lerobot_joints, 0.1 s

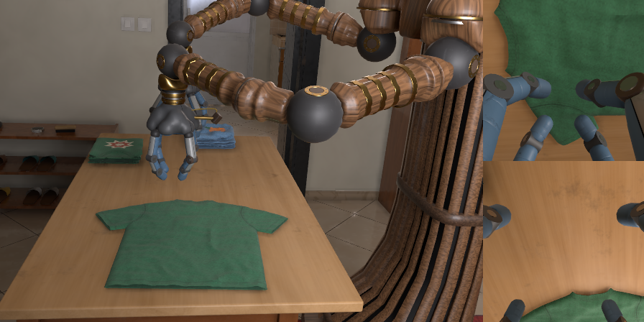R joints 35 106 -106 93 106 -74 -71, 732 -155 174, -1 0 -100, -58 82 0, 158, tips 0 -89 179, 90 0 179, 0 89 179, -89 0 179. L joints 35 79 -81 90 79 -99 5, 745 158 138, 0 0 -100, -66 75 0, 47, tips 0 33 179, 34 0 179, 0 -33 179, -33 0 179. Torso joints 248. Base. Camera 720 1359 584, -12 -94 -33, -99 11 5
{"right_j1.pos": 34.6, "right_j2.pos": 106.2, "right_j3.pos": -106.1, "right_j4.pos": 93.0, "right_j5.pos": 106.0, "right_j6.pos": -73.7, "right_j7.pos": -71.5, "right_grip.pos": 81, "right_thumb_x.pos": 0.0, "right_thumb_y.pos": -89.2, "right_thumb_z.pos": 179.1, "right_index_x.pos": 90.1, "right_index_y.pos": -0.3, "right_index_z.pos": 178.8, "right_middle_x.pos": -0.3, "right_middle_y.pos": 88.8, "right_middle_z.pos": 178.8, "right_ring_x.pos": -89.5, "right_ring_y.pos": -0.2, "right_ring_z.pos": 179.1, "left_j1.pos": 35.4, "left_j2.pos": 79.0, "left_j3.pos": -81.5, "left_j4.pos": 90.5, "left_j5.pos": 78.6, "left_j6.pos": -98.5, "left_j7.pos": 5.0, "left_grip.pos": 24, "left_thumb_x.pos": 0.0, "left_thumb_y.pos": 33.2, "left_thumb_z.pos": 179.2, "left_index_x.pos": 33.5, "left_index_y.pos": 0.2, "left_index_z.pos": 179.3, "left_middle_x.pos": -0.3, "left_middle_y.pos": -33.1, "left_middle_z.pos": 179.2, "left_ring_x.pos": -33.0, "left_ring_y.pos": 0.2, "left_ring_z.pos": 179.0, "t1.pos": 248.0, "forward.pos": 0.0, "left.pos": 0.0, "turn_left.pos": 0.0}

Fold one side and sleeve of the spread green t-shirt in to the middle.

{"right_j1.pos": 34.6, "right_j2.pos": 106.3, "right_j3.pos": -106.1, "right_j4.pos": 93.1, "right_j5.pos": 106.0, "right_j6.pos": -73.7, "right_j7.pos": -71.4, "right_grip.pos": 81, "right_thumb_x.pos": 0.0, "right_thumb_y.pos": -89.0, "right_thumb_z.pos": 179.0, "right_index_x.pos": 90.5, "right_index_y.pos": -0.3, "right_index_z.pos": 178.8, "right_middle_x.pos": -0.3, "right_middle_y.pos": 88.8, "right_middle_z.pos": 178.7, "right_ring_x.pos": -89.4, "right_ring_y.pos": -0.2, "right_ring_z.pos": 179.0, "left_j1.pos": 35.4, "left_j2.pos": 79.0, "left_j3.pos": -81.4, "left_j4.pos": 90.6, "left_j5.pos": 78.6, "left_j6.pos": -98.5, "left_j7.pos": 5.1, "left_grip.pos": 24, "left_thumb_x.pos": 0.0, "left_thumb_y.pos": 33.2, "left_thumb_z.pos": 179.2, "left_index_x.pos": 33.6, "left_index_y.pos": 0.2, "left_index_z.pos": 179.3, "left_middle_x.pos": -0.3, "left_middle_y.pos": -33.2, "left_middle_z.pos": 179.2, "left_ring_x.pos": -33.1, "left_ring_y.pos": 0.2, "left_ring_z.pos": 179.0, "t1.pos": 248.0, "forward.pos": 11.7, "left.pos": 60.5, "turn_left.pos": 0.0}
